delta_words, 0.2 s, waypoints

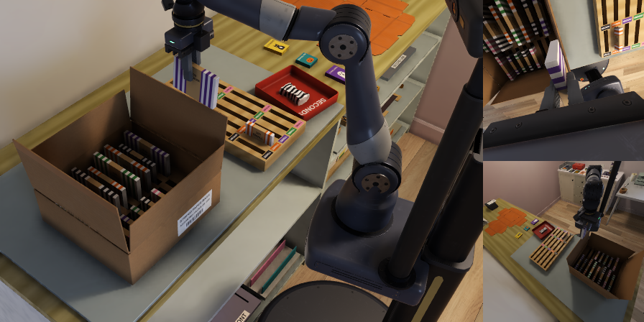R -69 741 1037, 5 100 -3, 59 -1 81, 14. Base. Camera 1121, 4 70 71, 100 -6 0

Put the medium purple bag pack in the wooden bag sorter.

R right 17 down 9 away 49 tipaway 0 close 4 B500500500
